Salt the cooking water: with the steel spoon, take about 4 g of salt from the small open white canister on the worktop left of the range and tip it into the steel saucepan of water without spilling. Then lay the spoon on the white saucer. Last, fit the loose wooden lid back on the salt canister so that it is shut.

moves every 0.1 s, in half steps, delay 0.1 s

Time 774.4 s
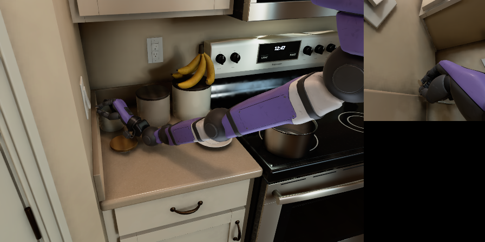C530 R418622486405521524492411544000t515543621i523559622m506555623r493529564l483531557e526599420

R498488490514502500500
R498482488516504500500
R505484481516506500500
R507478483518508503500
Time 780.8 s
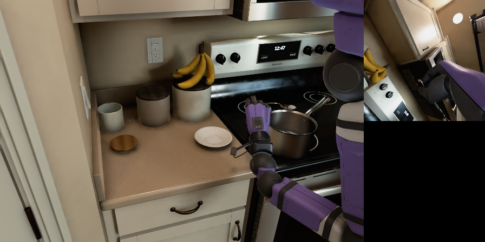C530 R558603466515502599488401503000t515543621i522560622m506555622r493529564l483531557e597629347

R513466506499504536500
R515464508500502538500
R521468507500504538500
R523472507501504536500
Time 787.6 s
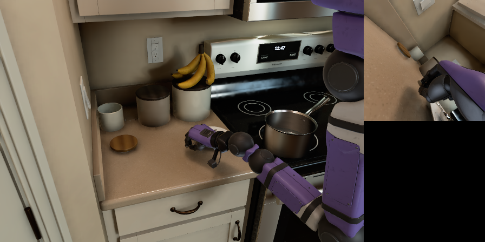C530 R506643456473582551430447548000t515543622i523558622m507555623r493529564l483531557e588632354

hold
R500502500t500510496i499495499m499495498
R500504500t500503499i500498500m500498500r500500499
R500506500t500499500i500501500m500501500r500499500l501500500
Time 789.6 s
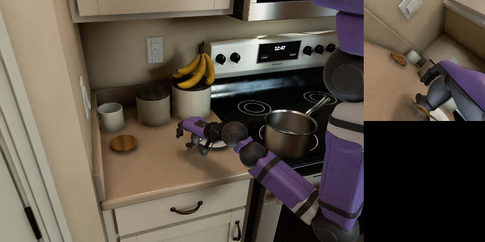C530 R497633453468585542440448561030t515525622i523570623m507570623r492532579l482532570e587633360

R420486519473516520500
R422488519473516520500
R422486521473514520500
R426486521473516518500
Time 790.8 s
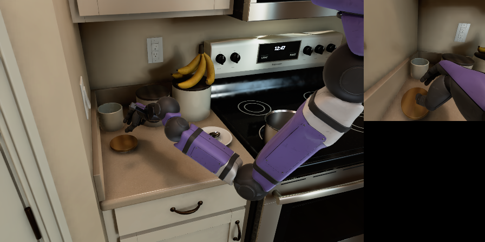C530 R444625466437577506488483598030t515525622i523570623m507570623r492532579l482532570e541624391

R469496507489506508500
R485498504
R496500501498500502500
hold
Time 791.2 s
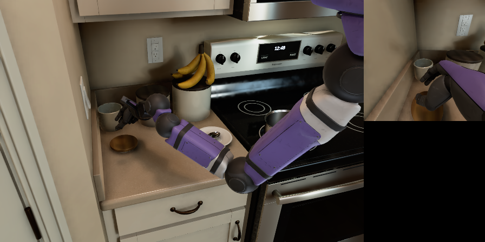C530 R440624467434575503491488599030t515525622i523570623m507570623r492532579l482532570e538622393

hold
hold
Rt500499500i501503500
Rt500486503i501518499m500509500r499502504l500501501
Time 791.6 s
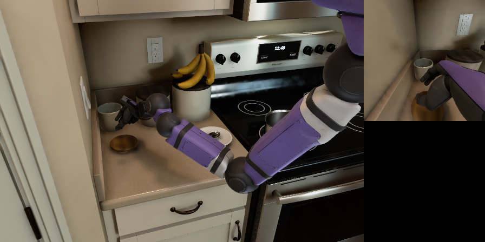C530 R440624467434575503491488599030t515525622i523570623m507570623r492532579l482532570e538622393

Rt498466501i500540491m499527498r497518525l498505512
Rt498449490i498548483m498549488r494555536l491533531
Rt500451481i497539481m498550482r495588520l487572522
Rt500469483m498533484r499583497l488583496
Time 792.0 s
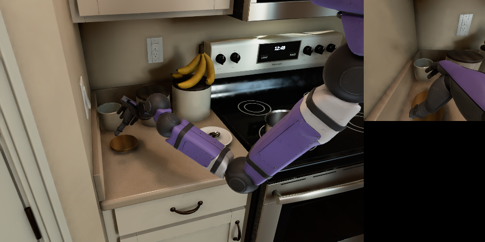C530 R440624467434575503491488599093t513485621i523613612m505606618r487563611l477547593e538622393

Rt502487489i499512490r501551485l492560480
Rt501496494m499507494l499524482
Rt501499497m500504497r501506496l501508491
R500502500t500507503i500490508m500492507r500493507l504493508
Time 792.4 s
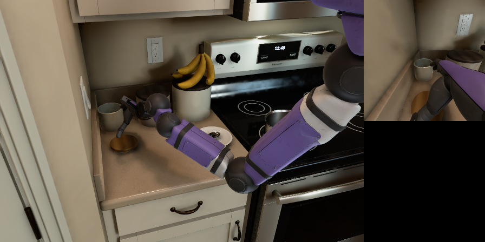C530 R440624467434575503491488599093t515463605i521630599m504631603r487631600l468620581e538622393

R500508500t500510509i500488511m500488510r500489510l503493508
R500516500t500513509i500488510m500488510r500487510l503491509
R500526502t500509508i500500499m500501500r500494504l501499501
R498532502t500507504i500497501m500499501r500495504l500498502
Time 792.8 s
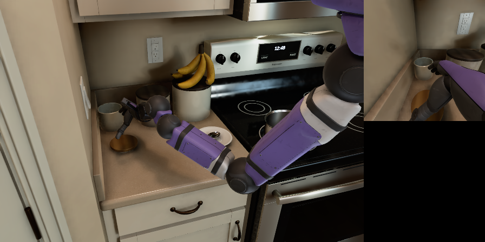C530 R440627467434575503491488599093t515474613i521618610m504620613r487620610l471613590e539622393

R498534502t500499500i500496503m500496503l500499501
R498534502t500500499i500497503m500494504
R498534500t500501499i500497503m500496503
R498534500t500501500i500499500m500499500
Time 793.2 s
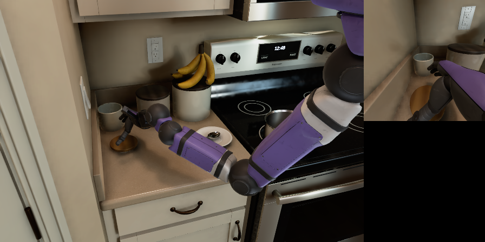C530 R440634467434575503491488599093t515477616i521616611m504617616r487616613l471612591e541623392

R500534500t501507503i500495502m500497501
R502532500t500501500i500499500m500499500
R500528500
R498522500m500501500
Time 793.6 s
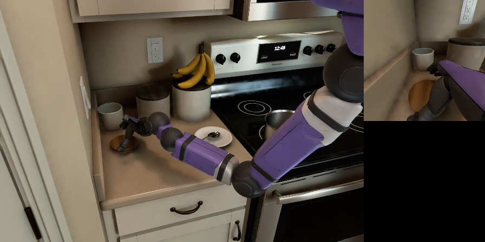C530 R439642467434575503491488599093t515481617i521613612m504615616r487616613l471612591e543624391

R500518500i500501500
R502514500
R500510502
R500506500
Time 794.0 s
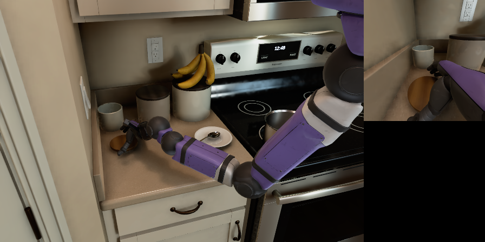C530 R439645467434575503491488599093t515480616i521615612m504616616r487616613l471612591e543625391

hold
hold
hold
R500502500t500502501i500497502m500497502r500495503l500497502
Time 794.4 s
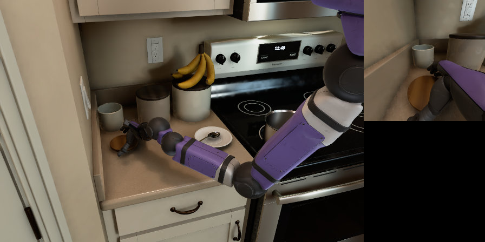C530 R439645467434575503491488599093t515480616i521615612m504616616r487616613l471612591e544625391

R500506498t500511506i500489507m500489507r500486506l500489508
Ri500489507m500488506
Ri500488506m500488505r500499500l500490507
Ri500494502m500490501r500505498l500496502
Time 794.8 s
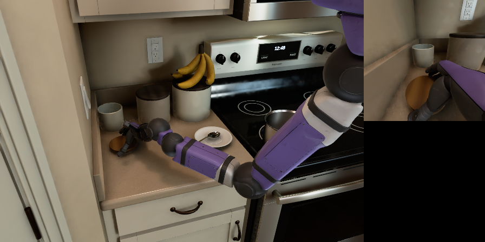C530 R440646467434575503491488599093t515488621i521605619m504606622r488605618l471602598e544625391

Rt500496498i500496501m500501500l500498501
Rt500492495i500499500m500499500r500504498l501497502
Rt500517502i500493502m500496501r501500500
Rt501536503i500484503m500489501r500497501
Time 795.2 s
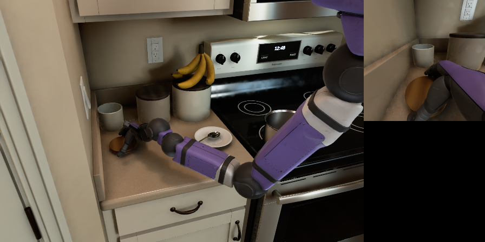C530 R439646467434575503491488599093t515484619i521599620m504604623r487611616l472598601e544625391

Rt502549501i499478503m500485501r500496502
Rt501540500m500480502r500496501
Rt499540497i499485501m501475501l500497501
Rt496532498i499492500m502477501r501498501
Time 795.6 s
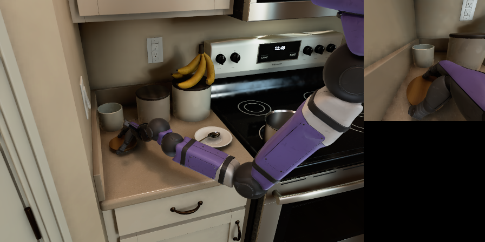C530 R439646467434575503491488599084t518497623i522585623m502608622r487609616l472597601e544625391

R502502500t495529498i499496500m503473501r501500500l501498501
Rt495528499m503470501l501504498
Rt495527499i499498500m503474501r500498501
Rt495524500i499500500m503479502r500499501l501498501
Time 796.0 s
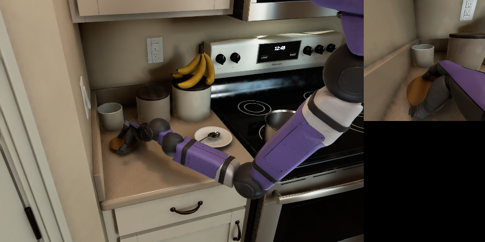C530 R439646467433575503491488599084t516497623i522583623m503608622r488610616l472599600e544625391

R500498500t495522500i499501500l500499500
R500494500t495520500m503480502r500497501
R500488500t496519500i498502500r500495502
R500484500t498518501i499503500m502479502r500496502l499505497
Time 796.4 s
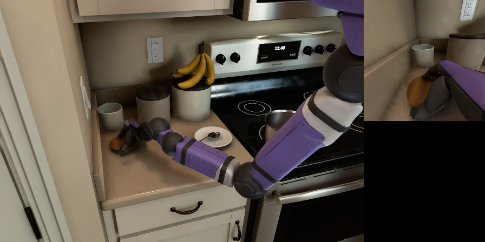C530 R440645467434575503491488599085t513496622i522583623m504608622r488610617l472598600e544625391

R500480500m501476502r500497501
R500480500m501474501
R500484500t500522501i499500500r500497501l500502499
R500490500t500524501i499499500r500499500
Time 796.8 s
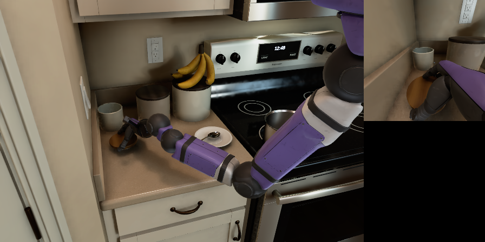C530 R440641467434575503491488599087t513493622i521586623m504605622r488608617l471603597e543624391

Rt501526501i499498500r500501500
Rt501527501i500497500
Ri500498500m501475501
Rt500525501i500499500m501479501r500498501
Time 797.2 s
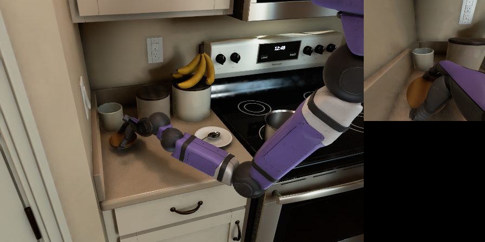C530 R440641467434575503491488599086t514494622i521585623m504605622r488609617l471604597e543624391

Rt500524501i500501500m501481501
R498494502t500522501m501482501
R497486508500502500500t500521501i500501500
R494472515500504502500t500520501m501478501
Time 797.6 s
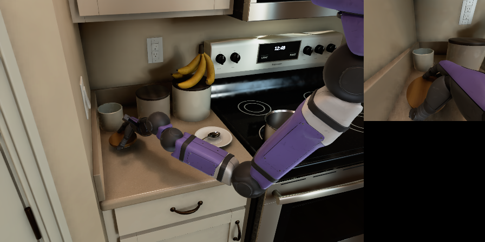C530 R440640467434575503491488599086t514494622i521585623m504606622r488608618l471604597e543624391

R489456523497504504500m501477501
R488444529497504506500
R485438532497504506500t499520501m501478501
R485442534497504504500
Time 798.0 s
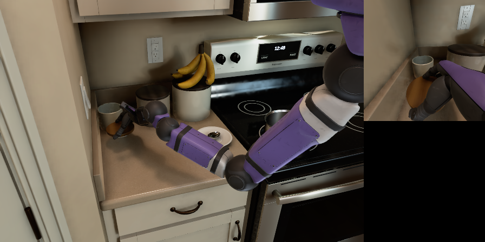C530 R437630472432573504494489599086t515494622i521585623m504605622r488608618l471604597e539621394

R482450542497506504500
R479464547498506502500
R474480555498506502500
R469490562
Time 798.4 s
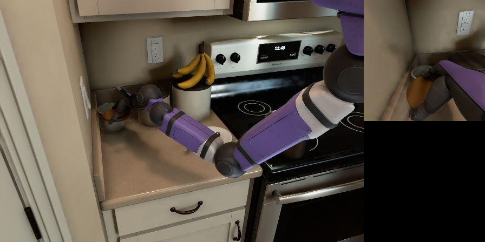C530 R433621482430571505499491600086t515494622i521585623m504605622r488608618l471604597e531615401

R468496564500504500500
R471496562502506500500
R471500556
R474504551500504500500
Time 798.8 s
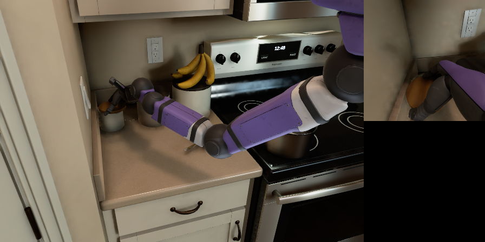C530 R426620495430571508502491600086t515494622i521585623m504605622r488608618l471604597e524606410

R479504545
R483504536
R490504525
R494502513
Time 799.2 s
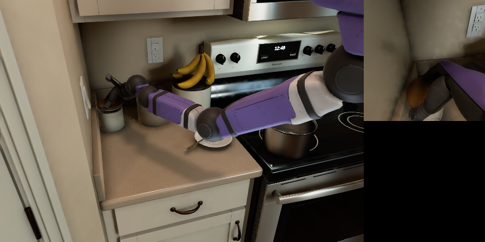C530 R421621504430571508503491600086t515494622i521585623m504605622r488608618l471604597e519596417

R497500506m501477501r500497501
hold
hold
hold
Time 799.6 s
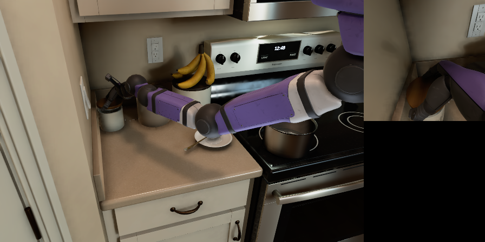C530 R421621506430571509503491600086t515494622i521585623m504605622r488608618l471604597e518594418

R498502500502500498500
R496504501
R495506503503500496500
R497510504503500496500
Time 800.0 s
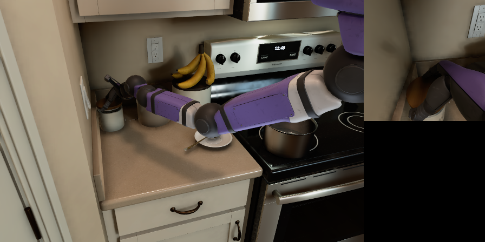C530 R420622506431572510503490599086t515494622i521585623m504605622r488607618l471604597e518593418

R498512502502500498500
R500514500
R500510500
R500508500
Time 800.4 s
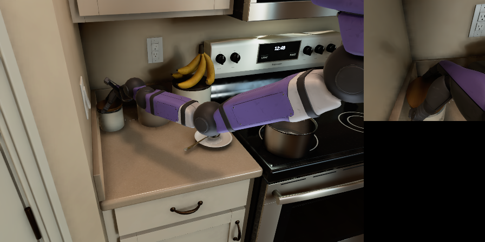C530 R420624506432572510503489599086t515494622i521585623m504605622r488607618l471604597e517592418

R500504500
hold
hold
R500502500
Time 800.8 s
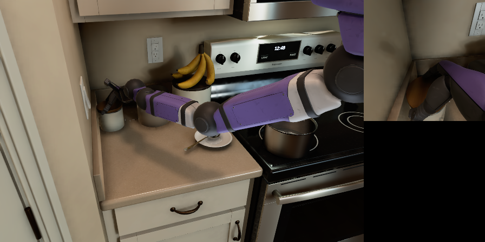C530 R420625506432572510503489599086t515494622i521585623m504605622r488607618l471604597e517592418

R500504500
R500506500
R500508500
R500510500
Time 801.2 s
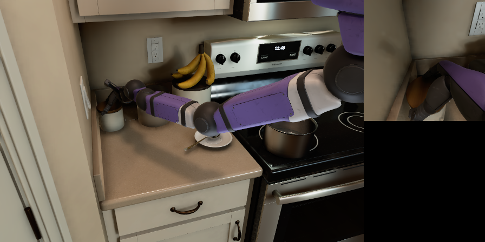C530 R420626506432572510503489599087t515494622i521585623m504605622r487607618l471604597e517592418

R500514500
Rt497521501m500476501r501498501
R502516498
hold
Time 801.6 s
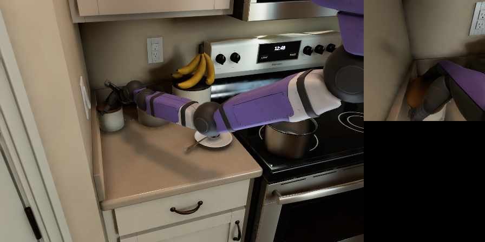C530 R420626506431572511503488599087t516493622i522585623m504605622r488607618l471604597e517592418

R500516498t496518501i499502499m501483501
Rt496516501i499504499m501484501
Rt496514501i499505499m500485501
Ri499504500m500484502
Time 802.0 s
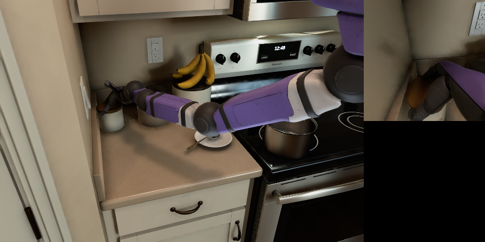C530 R420626506431572511503488599088t516493622i522587623m504605622r488607618l471604597e517593418

Rt496513501m500485502
Rt495516501i499498500m500479501
R502516498t495521501i499495500m501477501r500497501
R502520498t495524501i499493501m501476501
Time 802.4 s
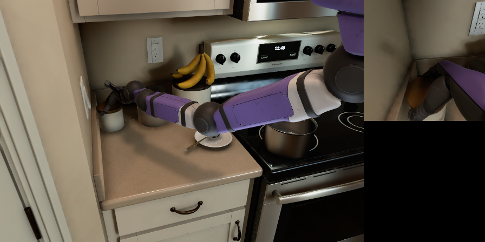C530 R420626506431572511503488599089t516493622i522590623m504605622r488607618l471604597e517593418

Rt495519501i499496501m501483502
R502522498t495514501i499500500m500486501r500499500
R500520498t495512501i499501499m500487501
R502516498r501500500
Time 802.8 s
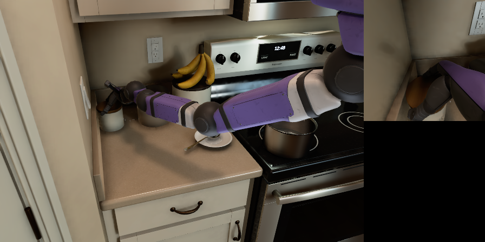C530 R420627507431572511503488599089t517493622i522589623m505605622r488607618l471604597e517592418

R503510496r501501500
R502502498t495520501i499497500m500478501r501499500
R502494498t495530500i499491501m500475501r500496502
R502490498t496531500i499491501r500495502
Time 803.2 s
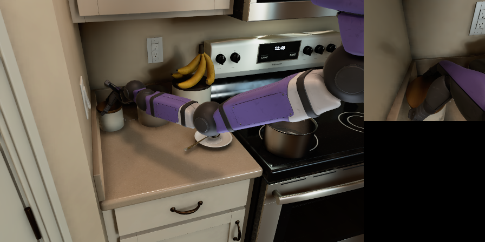C530 R420626506432572510503489599088t515493622i521587623m504605622r489608618l471604597e517592418

R500488500t497527500i499495500m501480501r500497501
R500488502t498525500i499500500m501476501r500494502
R500492500t498528500i499499500m502473501
Rt498527500m502476501
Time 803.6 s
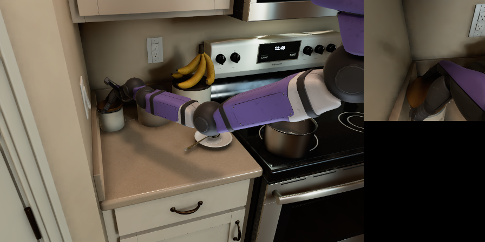C530 R420624506432572510503489599085t514494622i521584623m503605622r488608618l471604597e517592418

Rt498526500i500499500m502475501r500495502
Rt498527500m502473501
R500498500
R500492500
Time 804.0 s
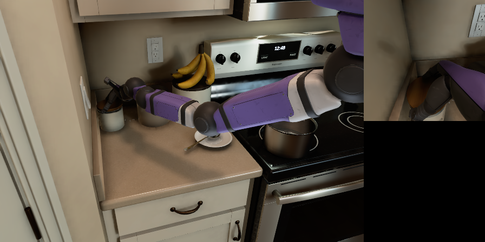C530 R420624506432572510503489599085t514494622i521584623m503605622r488608618l471604597e517592418

R500486500m502476501r500493502
R500484500t498526500m502477501
R498484500
Rt498525500i499500500m502475501r500496501
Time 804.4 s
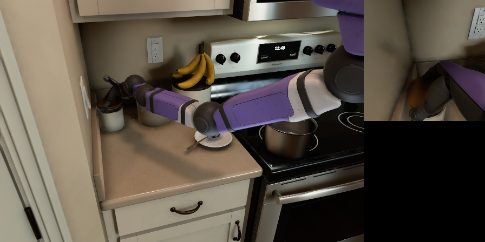C530 R420621506432572510503489599085t515494622i521584623m504605622r488607618l471604597e517592418

R500496500
hold
hold
R500504500500500502500r500497501
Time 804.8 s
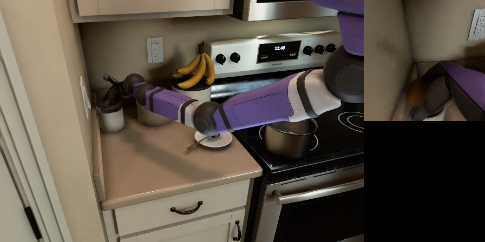C530 R420620506432572510503489599085t515494622i521584623m504605622r488607618l471604597e517592418

R500508500
R502514500501500504500
R502514500501500506500
R502516498
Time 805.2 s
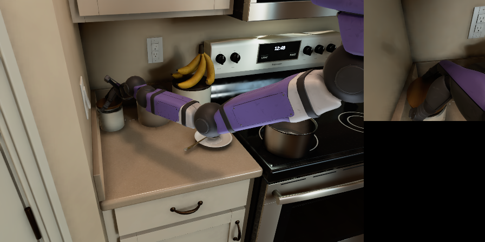C530 R420622506430571510503488599085t515494622i521584623m504605622r488607618l471604597e518593418

R500512500
R498512500
R500514500
R500512500
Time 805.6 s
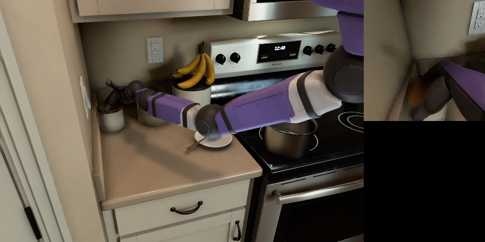C530 R420626506429570510503489599085t515494622i521584623m504605622r488607618l471604597e519594418

R500512500
R500518498500500500500
R502522498
R503524496
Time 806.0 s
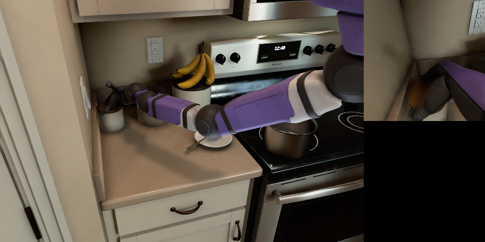C530 R420626506429569511504487599085t516494622i521584623m504605622r488607618l471604597e519594418

R503526496
Rt495524500m501476501
Rm501477501
hold
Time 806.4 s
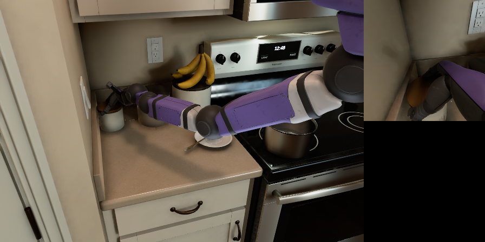C530 R420627506428569512504487599085t517494622i522584623m505605622r488607618l471604597e519595418

hold
R501520496t494523500i498501500r501497501
R501516496m501478501
R500510498t493522500
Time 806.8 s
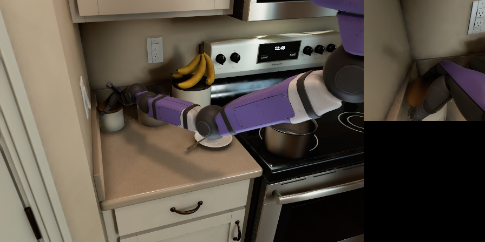C530 R420626506428569512504487599085t517494622i522584623m505605622r488607618l471604597e519595418

R502506498t493523500m501476501r501496501
R502502498m501474501
R500500498i499500500m501475501
R500500500m501476501r501497501
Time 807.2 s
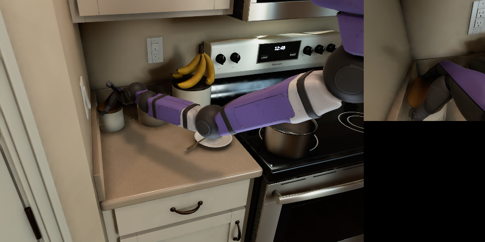C530 R420626506429569511504488599085t515494622i521585623m504605622r488607618l471604597e519595418

R500500500
hold
hold
Rt497524500m501475501
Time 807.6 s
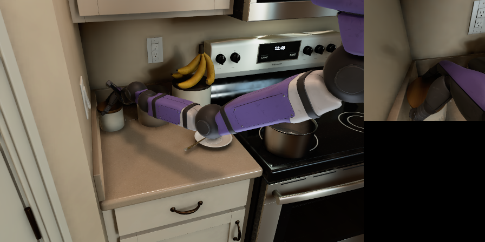C530 R420626506429570511503488599086t514494622i521584623m504605622r488608617l471604597e519594418

hold
hold
R502500500
R506500501
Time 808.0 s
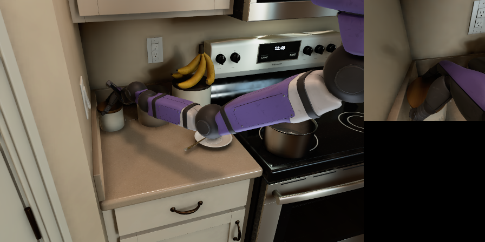C530 R420626506429570511503488599085t514494622i521584623m504605622r488608617l471604597e519594418

R508500501t498524500m501476501r501496502
R508500503
hold
Rm500475501r500493503
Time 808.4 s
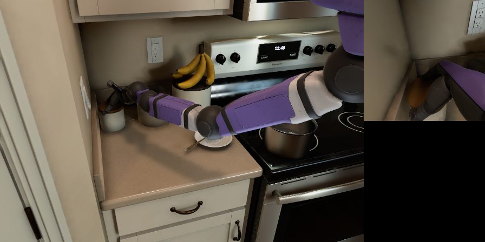C530 R421626506429570511503488599085t515494622i521584623m504605622r488608618l471604597e519595418

hold
Rt498524500m501474501r501491503
Ri499500500m501473501r501490503
Rt497525500
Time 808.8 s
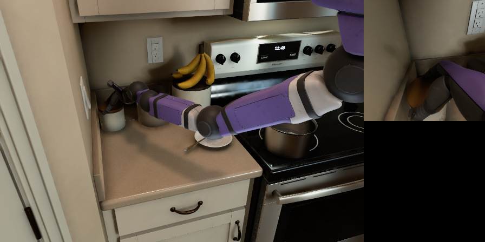C530 R421626507429570511503488599086t516494622i521584623m504605622r488607619l471604597e519595418

R500498498t497522501i499502500m501480502r501494502
Rt496521501m501482501r501492502
R500498500t496519501i500503500r501495502
R500498500m501480501
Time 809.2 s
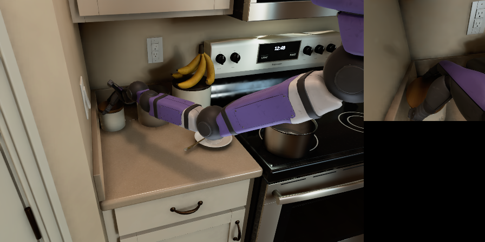C530 R421626506429570511503488599087t516493622i521586623m504605622r487606619l471604597e520595418

Rm501479501r501492502
Rm501480501r502494502
hold
Rr501494502
